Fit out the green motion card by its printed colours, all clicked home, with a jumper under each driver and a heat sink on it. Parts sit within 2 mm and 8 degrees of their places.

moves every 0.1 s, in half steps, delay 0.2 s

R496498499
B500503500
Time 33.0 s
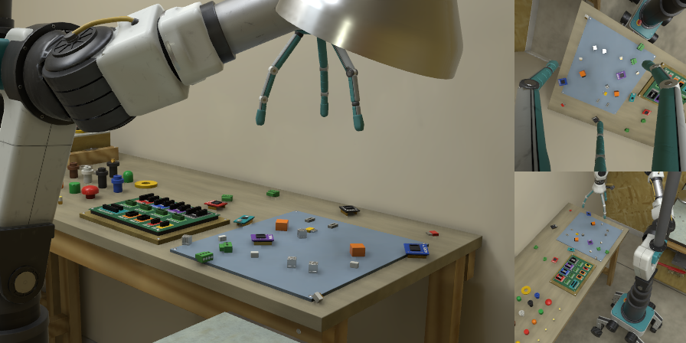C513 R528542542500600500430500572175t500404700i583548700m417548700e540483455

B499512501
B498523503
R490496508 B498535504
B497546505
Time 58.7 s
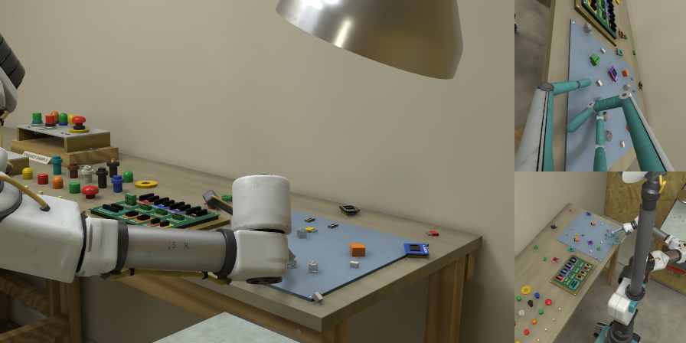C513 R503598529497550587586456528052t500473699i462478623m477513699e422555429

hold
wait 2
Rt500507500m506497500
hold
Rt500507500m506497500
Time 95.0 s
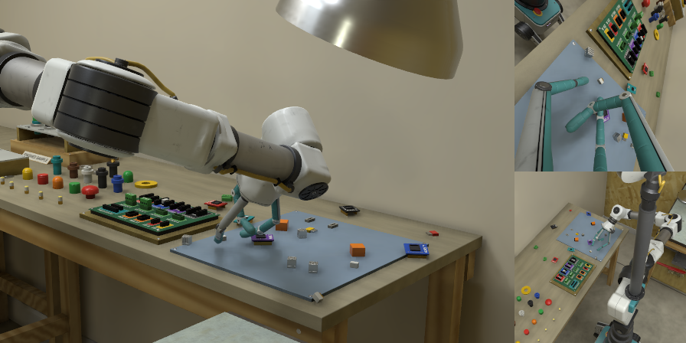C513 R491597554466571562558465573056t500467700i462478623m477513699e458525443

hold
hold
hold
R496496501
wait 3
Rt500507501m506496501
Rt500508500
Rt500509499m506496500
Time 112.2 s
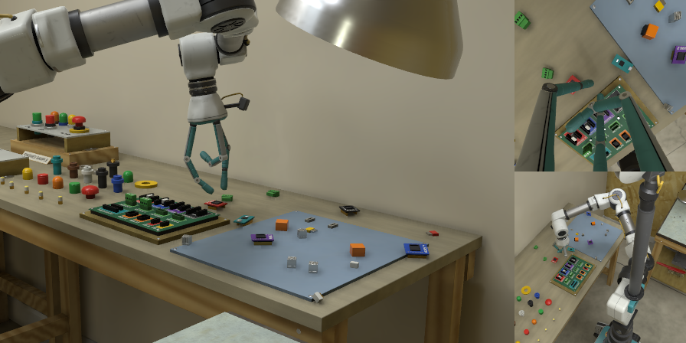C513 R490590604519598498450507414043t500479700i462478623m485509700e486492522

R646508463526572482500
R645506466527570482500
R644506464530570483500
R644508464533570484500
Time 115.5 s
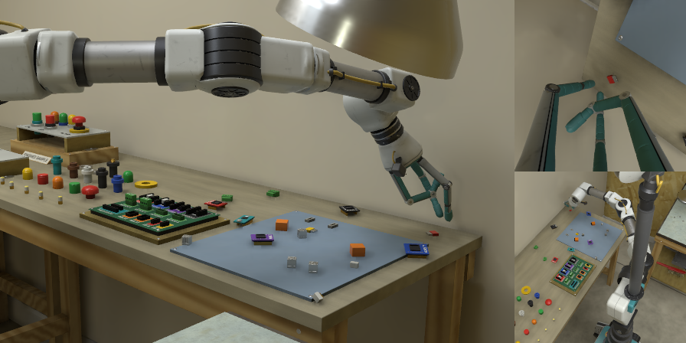C513 R596597580556582514439529573037t500483701i462478623m489506700e490515510

Rt500506499
hold
Rt500502500
hold
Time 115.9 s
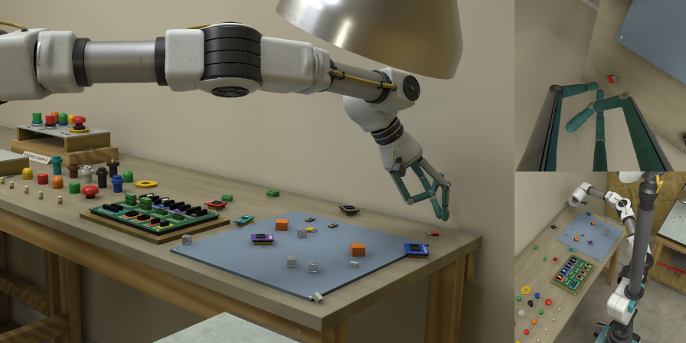C513 R596597580556582514439529573028t500491699i462478623m493504699e490515510

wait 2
R496498501500506500500
R496504501500514500500
R497514503500520500500
R497526503500522500500
R498530501500516500500
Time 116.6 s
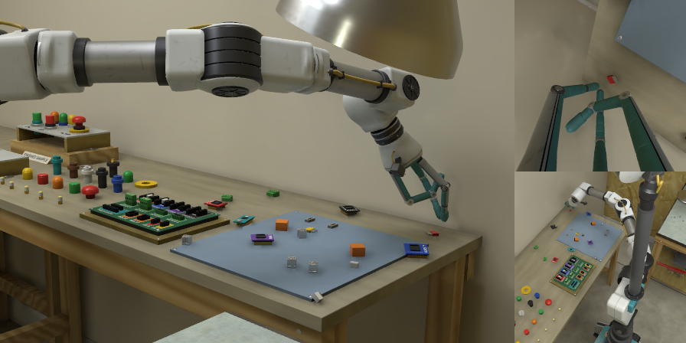C513 R596597580556582512442529576028t500491700i462478623m493504699e490515513

R496530501e497518527
R493518498
R491508499
R482502498
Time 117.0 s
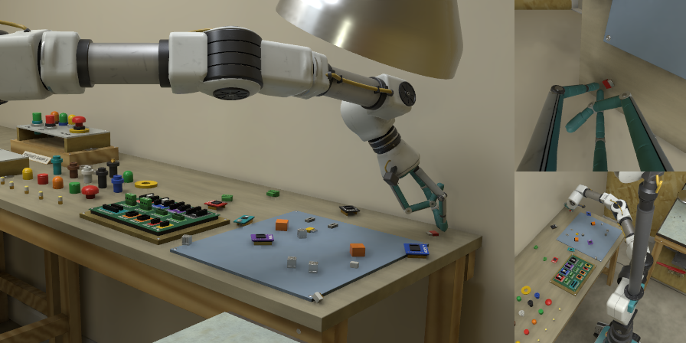C513 R596603580557582507449529581028t500491700i462478623m493504699e490517517

R476500498
R469496496
R462496494m500501501
R462496494
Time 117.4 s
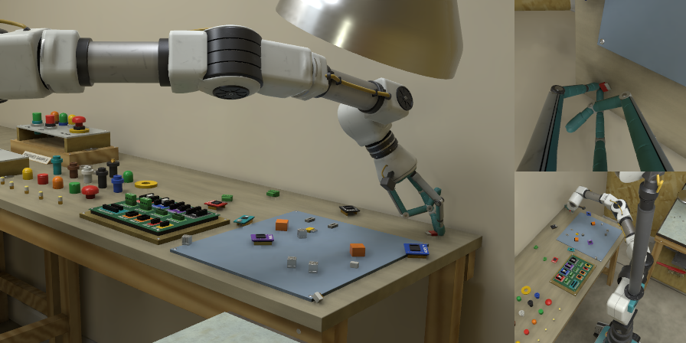C513 R594604580557582507449529581028t500491700i462478623m492504699e490515515

R464496496
R473496497m502500500
R480498497m502500499
R487496498m503500498
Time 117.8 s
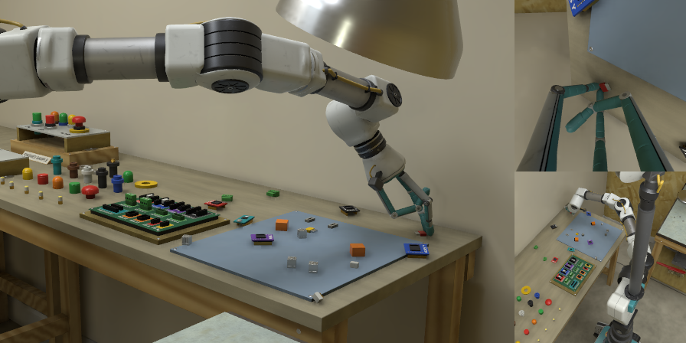C513 R588604579557582507449529581029t500491700i462478623m491504700e490513510

Rm503501498
R497486499
R500474500m500501501
R503462501m498500501
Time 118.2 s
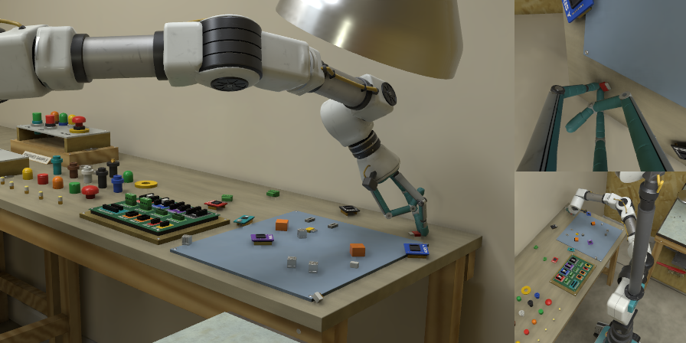C513 R586604578557582507449529581027t500491700i462478623m494504698e490512509

R504458501
R503466501
R500476500
hold
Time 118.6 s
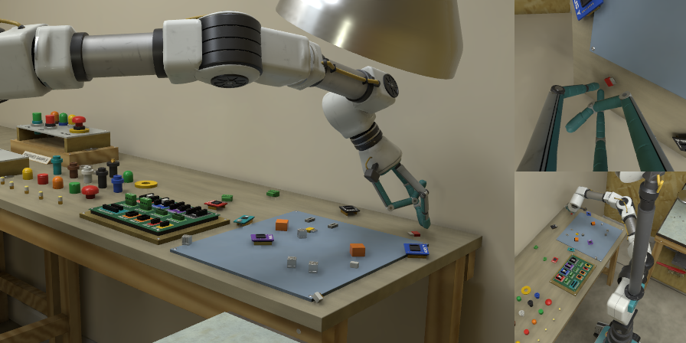C513 R587598579557582507449529581028t500491700i462478623m493505699e490510509

hold
hold
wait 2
R494496496504504499500
R490494489509508501500
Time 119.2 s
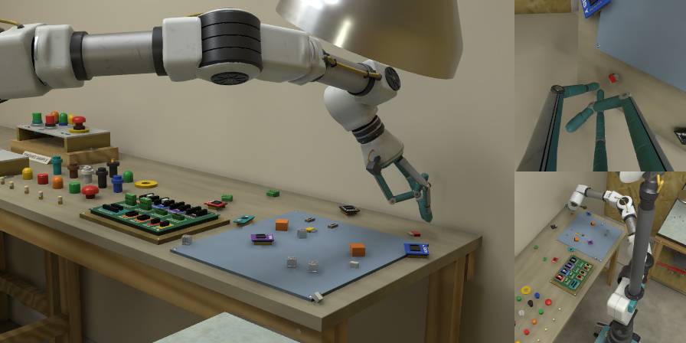C513 R588597579557582507449529581028t500491700i462478623m493505699e489510509

R479492471523518505500
R467490454537528508500
R453488434553542513500
R443488423565552517500
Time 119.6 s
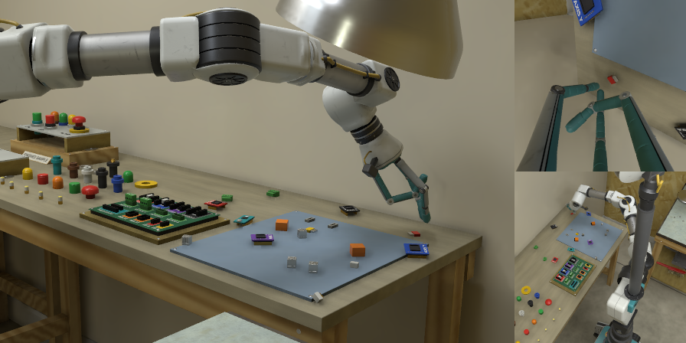C513 R585596575556582511457517588028t500491700i462478623m493505699e489510501

R438488414571556521500
R437488412573558527500
R436488410571556532500
R437488412570556537500
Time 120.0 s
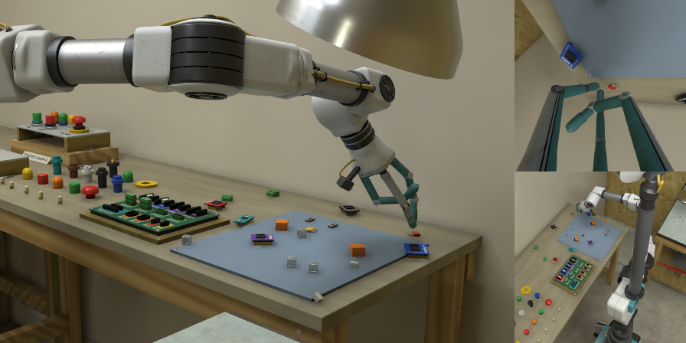C513 R575595561553580527489475596028t500491700i462478623m493505699e481515474

R435488413569554539500
R435488413568554544500e416540394
R437488412565554547500e414544405
R438490414565552551500e413548416
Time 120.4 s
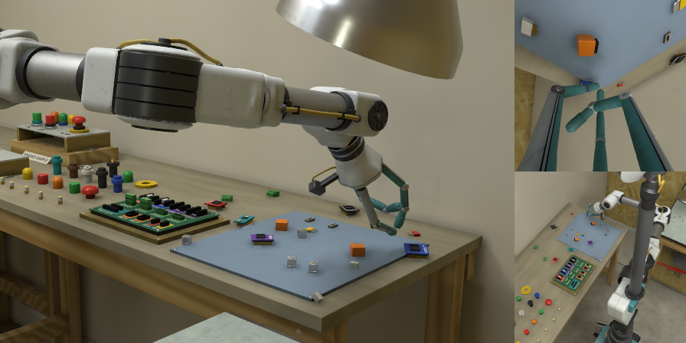C513 R563593547547576544530439573028t500491700i462478623m493505699e467522452

R438490416564550554500e415548428
R436494416561546557500e416538436
R440492420557542558500e424518446
R444496424552538556500e435496455
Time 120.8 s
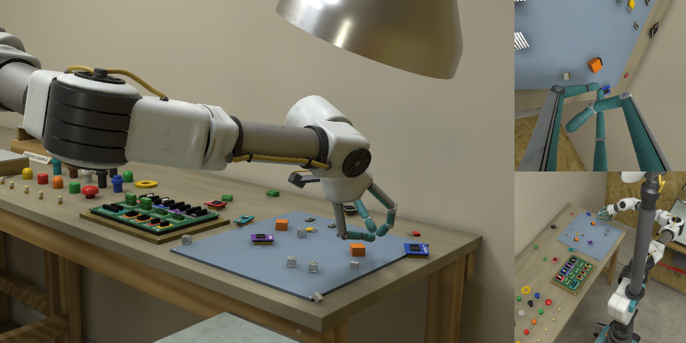C513 R552591532539570559569435531028t500491700i462478623m493505699e450530437

R455500438542532547500e450490467
R466508453530524538500e469490479
R479522471519514523500e488494489
R486534486511508513500e500494500
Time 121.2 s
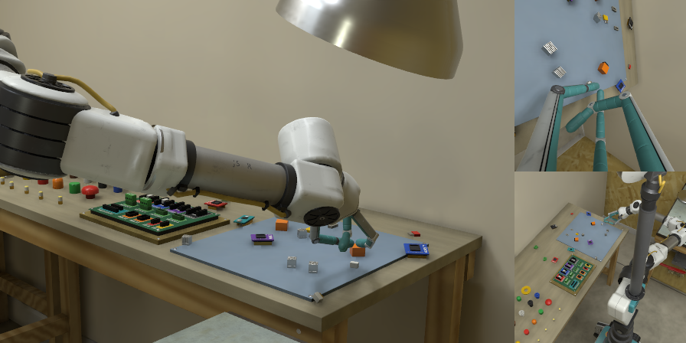C513 R543591521533563570589455499028t500491700i462478623m493505699e440529430

R492532494e506498504
R495522498e508500504
Re508500506
hold
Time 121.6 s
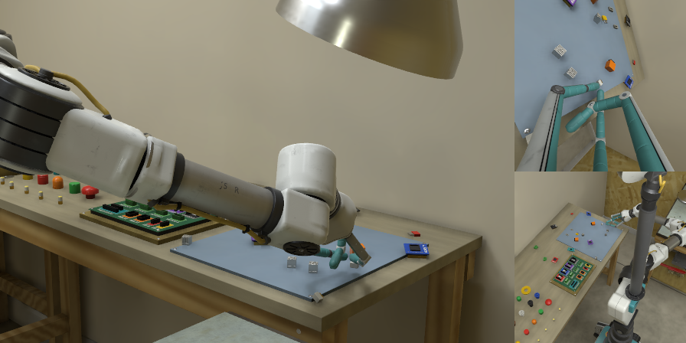C513 R542597519532561572592461493028t500491700i462478623m493505699e439527430

hold
hold
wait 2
R498498501
hold
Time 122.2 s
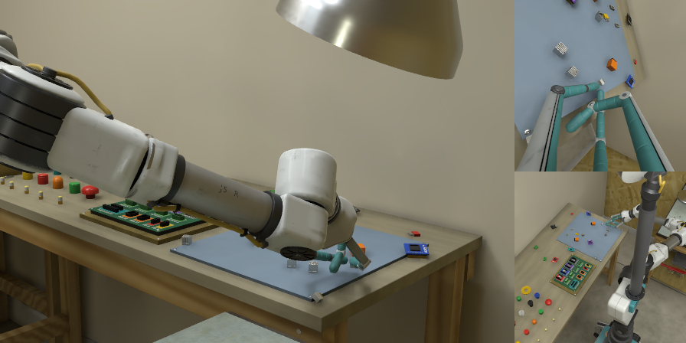C513 R542598519532562572592460494028t500491700i462478623m493505699e440527430

hold
R498496501
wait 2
Rt500494499m493503500
hold
Rt500493500m494503500
hold
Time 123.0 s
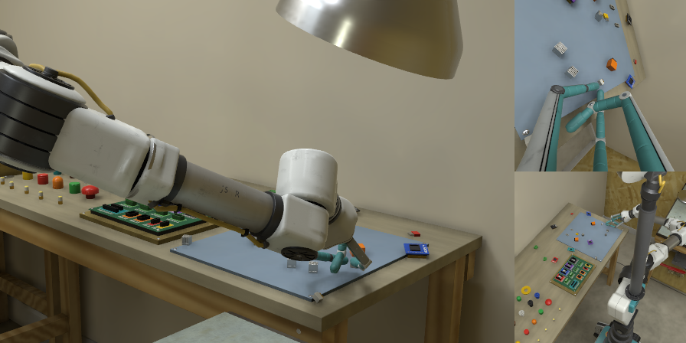C513 R542598519532562572592460494033t500488699i462478623m489506699e440527430

hold
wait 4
R500498506
R502500512e516494509
R508504523e526488514
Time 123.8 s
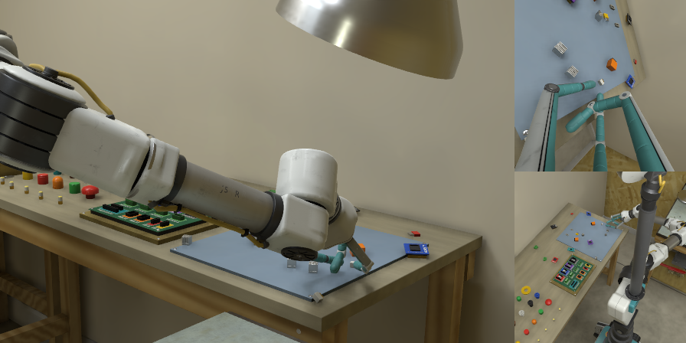C513 R542598519532562572592460494039t500483699i462478623m485508699e440527430

R511508530500502500500e532484518
R512508534e536492523
R509506531e531492521
R505502520e522494515
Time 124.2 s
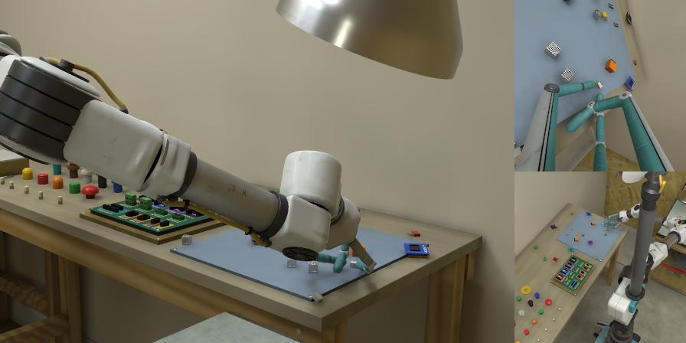C513 R545600524532562572592461493039t500483699i462478623m485508699e445524433

R501500510e513492508
Re508500506
hold
hold
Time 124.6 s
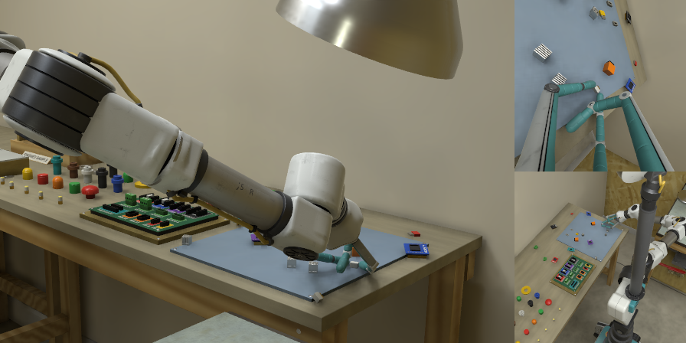C513 R546600526532562572592460493039t500483699i462478623m485508699e447523435

hold
hold
Rt500504500m505497500
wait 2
Rt500503500m504497500
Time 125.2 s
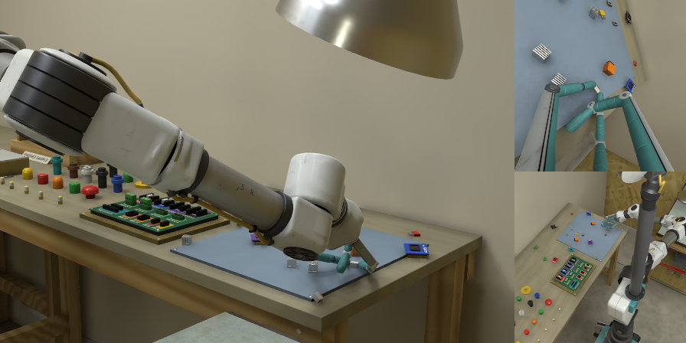C513 R546601527532561572592460493036t500485699i462478623m488507700e447523435

Rt500504500m506496499
Rt500505500m506495500
Rt500506499m506494498
Rt500506498m506492497
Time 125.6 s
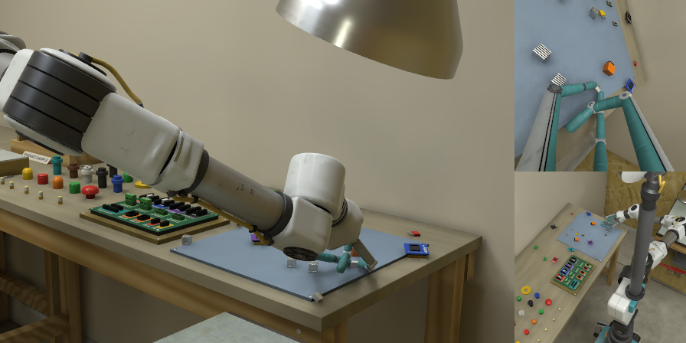C513 R546601527532561572592460493034t500486700i462478623m490507701e447523435

Rt500506497m504491497
hold
hold
hold
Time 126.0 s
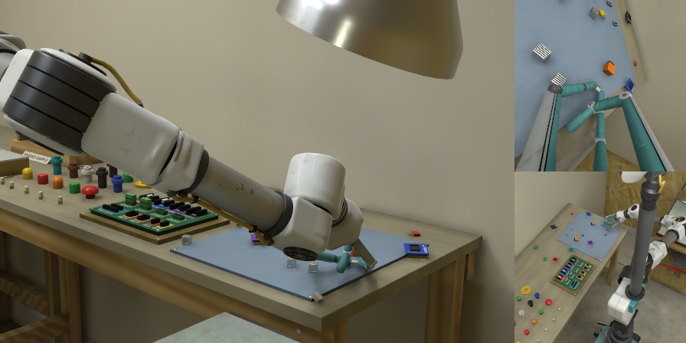C513 R546601527532561572592460493034t500487700i462478623m490507701e447523435

R496494501
R496490501
R496482499
R496474499
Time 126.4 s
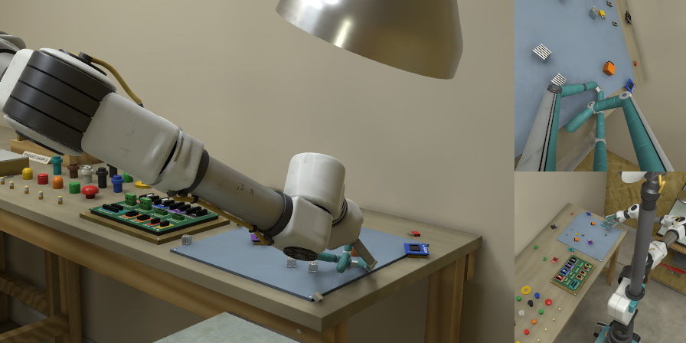C513 R546600527532561572592461493034t500487699i462478623m489507701e447523434

R496470499
R498472501
R498480501
R498486501
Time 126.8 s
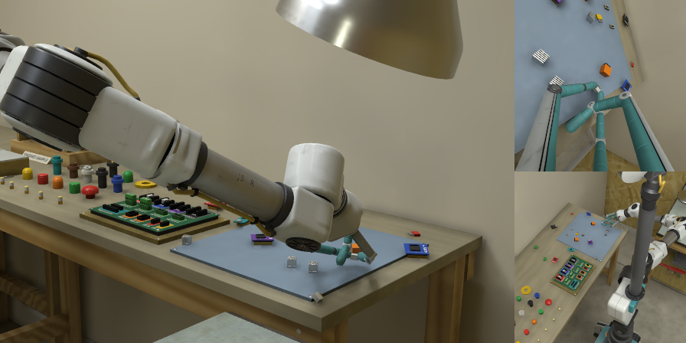C513 R546596527532562572592460493034t500487699i462478623m489507701e447521434

hold
hold
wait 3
R494496502499496498500
R489494506495492493500
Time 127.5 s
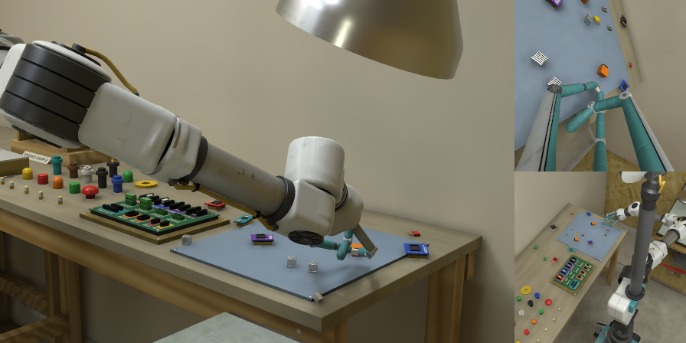C513 R546595527532562572592460493034t500487699i462478623m489507701e446521434

R477494519488478483500
R465492532479464471500
R451490547473446459500
R440488557467432450500e514504510
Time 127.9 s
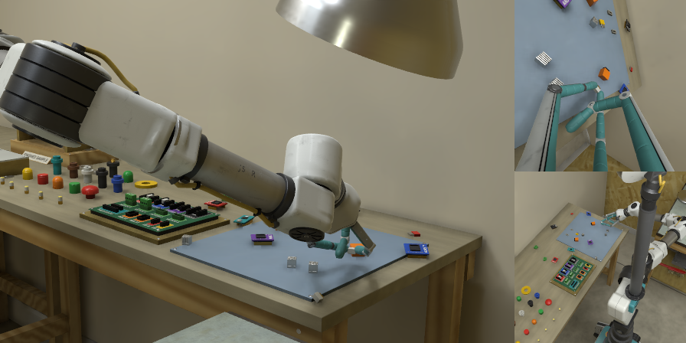C513 R543595529529563572588452506034t500487699i462478623m489507701e447520434

R435488561466424446500
R433488562468420446500
R431490563471418447500
R431490563472416446500
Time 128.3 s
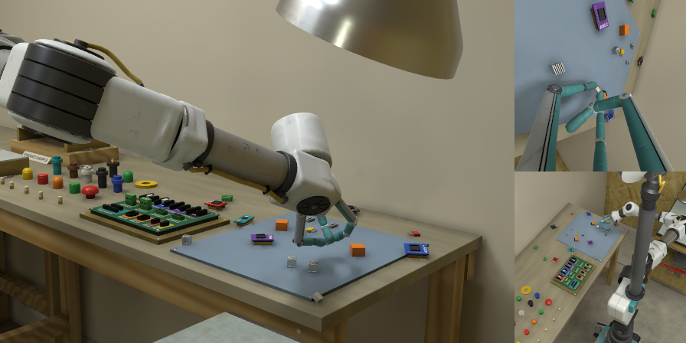C513 R532594540520570569556434550034t500487699i462478623m489507701e449520435

R432488565475414447500
R432488565479414448500e533510527
R433488564483412451500e533510527
R432488565485412452500e539512531
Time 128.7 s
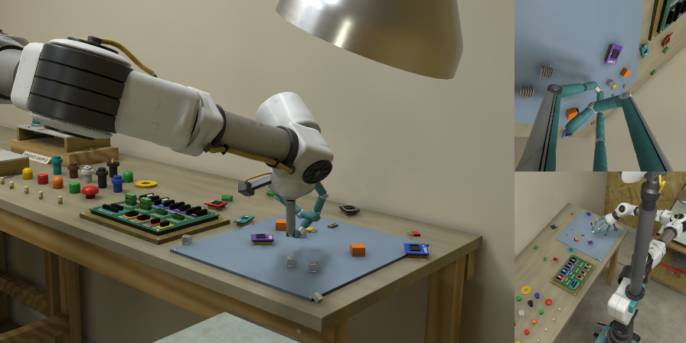C513 R519593551509576564499435576034t500487699i462478623m489507701e453520439

R433490562488410453500
R432488565490408453500
R431490563493408456500
R432490565495406457500
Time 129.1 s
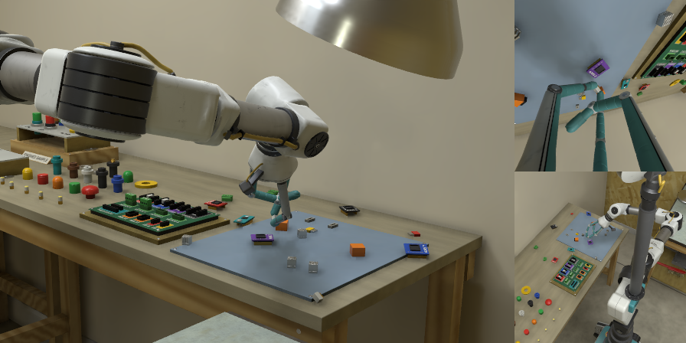C513 R507592562497580559441451564034t500487699i462478623m489507701e460521445

R432490565498406458500
R432490565501406460500
R432490565504404463500
R431492563506404464500
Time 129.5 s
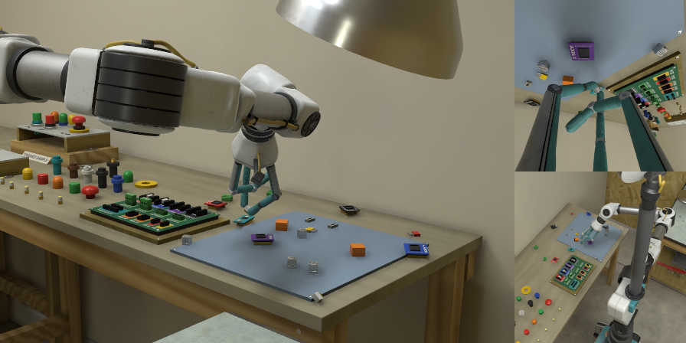C513 R494591573486584553406473519034t500487699i462478623m489507701e469521454

R433490564511404466500
R432490565514404467500
R431492563515402471500
R432492565518404472500e539496575
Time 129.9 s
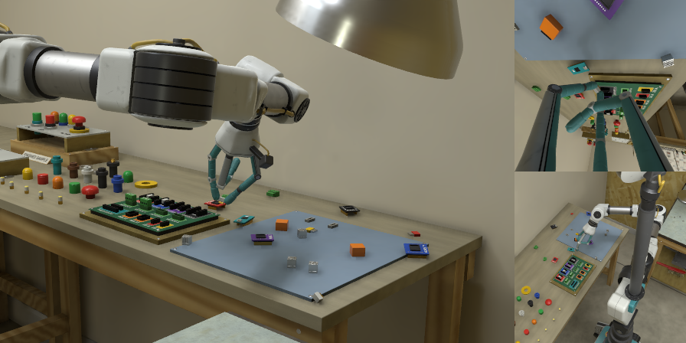C513 R482590584475586545408494460034t500487699i462478623m489507701e477521466

R435494561520408474500
R442494557520414478500
R450502545517428483500
R461512535515446488500
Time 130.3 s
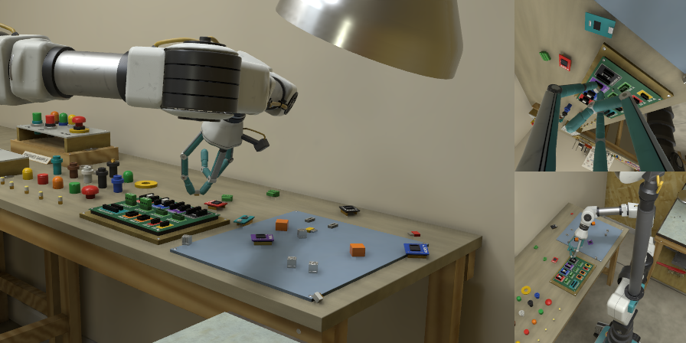C513 R470589595465586537446514417034t500487699i462478623m489507701e484520480

R473528520510466492500
R484538510507482495500
R493536505
R496522501
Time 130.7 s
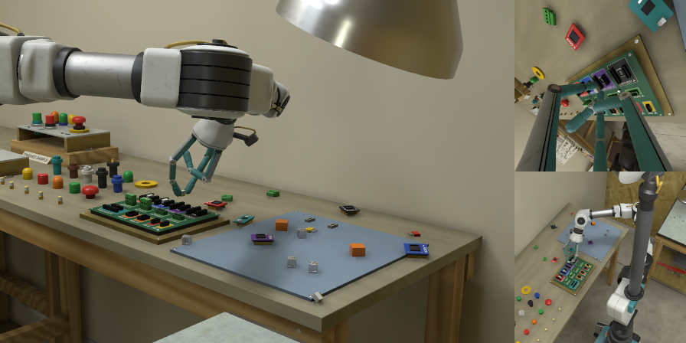C513 R465593599461586533470522407034t500487699i462478623m489507701e486522487

R497510499
hold
hold
hold
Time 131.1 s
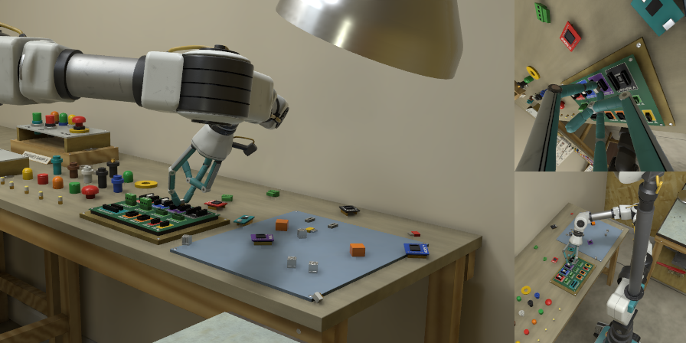C513 R465597600460586533471523407034t500487699i462478623m489507701e486523487

hold
R496496501
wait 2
R496498501
R496500501
R496502501
R498504501
R498506501
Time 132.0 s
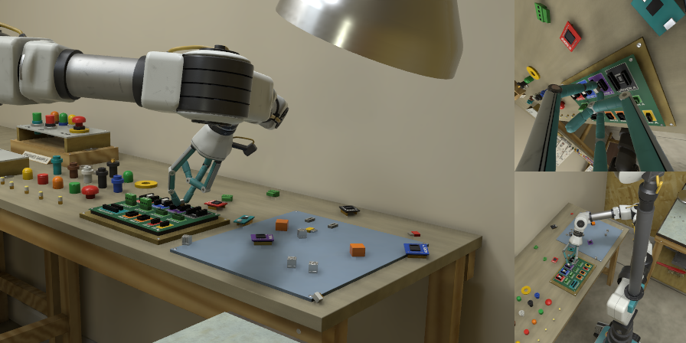C513 R465597600461586534471523407034t500487699i462478623m489507701e486523487

hold
R496502499
hold
hold
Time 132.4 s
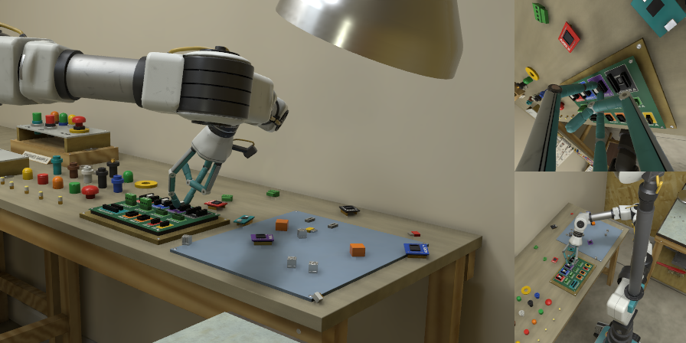C513 R465598600460586534471523407034t500487699i462478623m489507701e486524488

hold
hold
hold
R498498501
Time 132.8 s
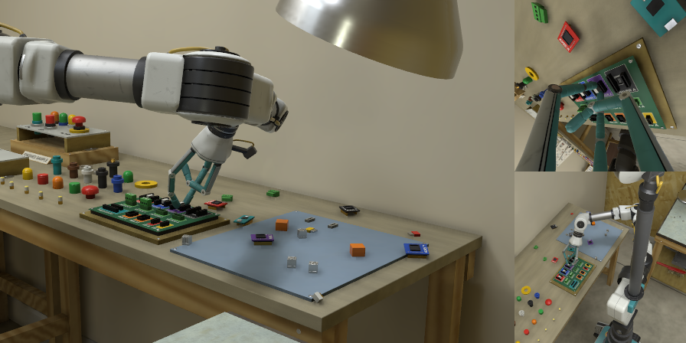C513 R465598600461586534471523407034t500487699i462478623m489507701e486524488

hold
hold
hold
hold
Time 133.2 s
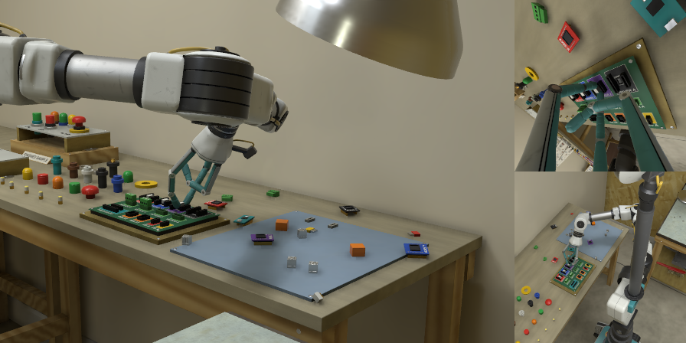C513 R465598600460586534471523407034t500487699i462478623m489507701e486524488

R497500499
hold
hold
hold
Rt500494500m496502500
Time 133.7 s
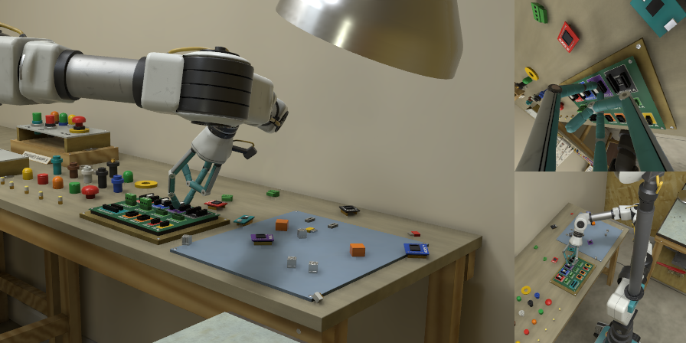C513 R465598600461586534471523407034t500487699i462478623m489507701e486524487

Rt500495499m495503500
Rt500495499m494504500
Rt500498500m498502500
Rt500500501m500499499
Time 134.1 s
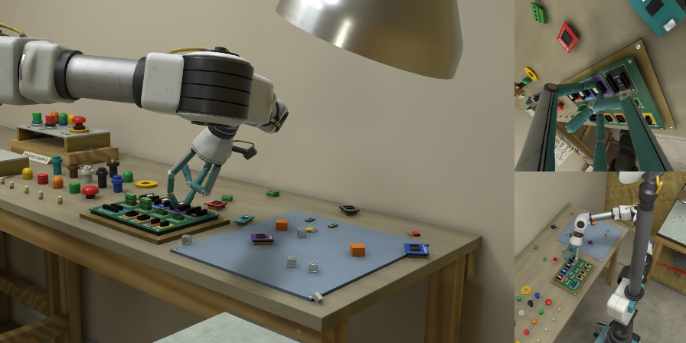C513 R465599600461586534471523407041t500482698i462478623m484509701e486524487

Rt500501501
Rm501499499
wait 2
R496492501499498496500
R496486501497494492500
R494474500491486482500
R491468499486476471500
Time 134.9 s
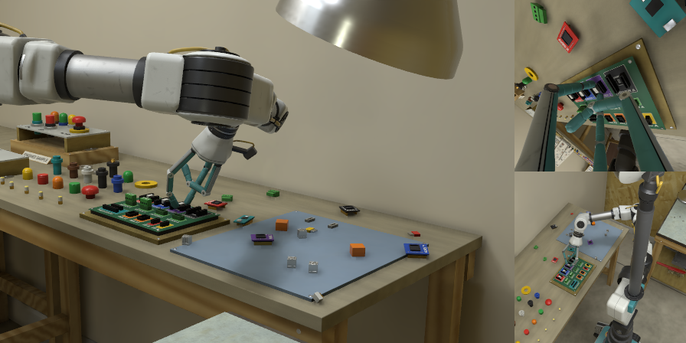C513 R465598600461586533472523407040t500482699i462478623m485509700e486523488

R487472500477464459500
R486480503471456453500
R484488503468454452500
R486492503467456454500e505452615
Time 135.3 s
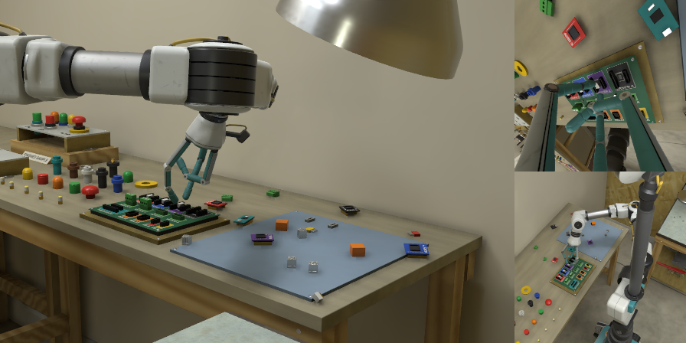C513 R464594599474595519491517402040t500482699i462478623m485509700e489518499

R488494502470462464500
R491496503475470473500
R494498502484482484500
R496500499490490491500
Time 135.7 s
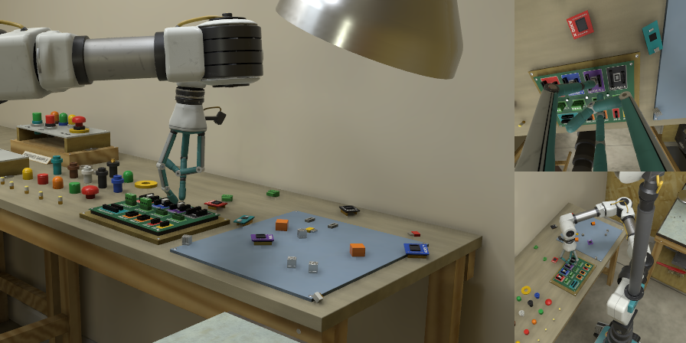C513 R464594598497600496519497402040t500482699i462478623m485509700e490510518

hold
hold
hold
hold
